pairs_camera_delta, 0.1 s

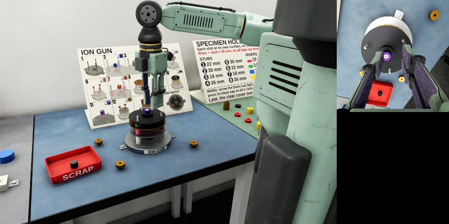R -51 -35 747, -1 91 41, 73 28 -62, 33. Base. Camera 418, 1 -92 -40

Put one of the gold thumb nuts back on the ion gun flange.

position x=+52 y=+4 z=-10 rotation rx=+0.1 ry=-11.5 rz=-5.1 | base forward=+0 left=+0 turn_left=+0.0
